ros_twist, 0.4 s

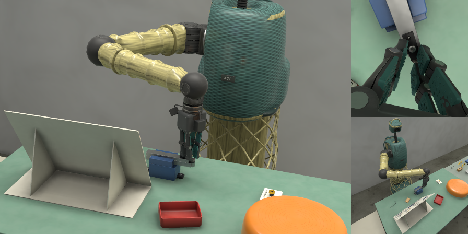R 782 22 104, -1 -1 -100, -83 55 0, 17. Camera 2304 463 902, -87 -28 -39, -33 94 4

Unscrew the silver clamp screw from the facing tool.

twist: {linear: {x: 0.003, y: -0.003, z: 0.001}, angular: {x: 0.00, y: 0.00, z: -0.23}}
gripper: {position: 0.017}
